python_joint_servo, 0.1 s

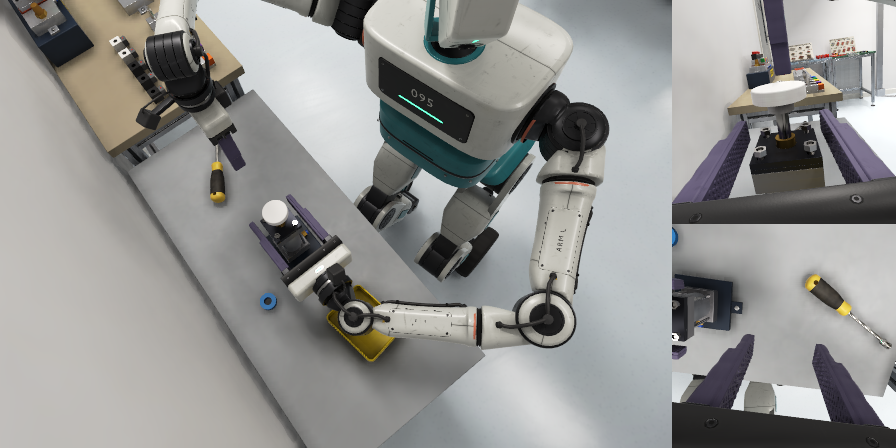R joints 126 50 -101 99 -64 103 -117, 426 -252 209, 0 0 -100, -21 -98 0, 66. L joints 76 30 -91 84 -2 45 -102, 458 -110 153, -18 -98 0, -98 18 0, 78. Torso joints 244. Base. Camera 592 265 961, -23 -31 -92, -66 75 -9
right.servo_j([2.201, 0.864, -1.760, 1.732, -1.121, 1.797, -2.050])
right.gripper.move(0.066)
left.servo_j([1.335, 0.519, -1.587, 1.474, -0.040, 0.791, -1.781])
left.gripper.move(0.078)
torso.move(0.244)
base.move(0.000, 0.000, 0.000)

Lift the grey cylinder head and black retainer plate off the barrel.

left.servo_j([1.323, 0.580, -1.570, 1.584, -0.037, 0.658, -1.783])
left.gripper.move(0.075)
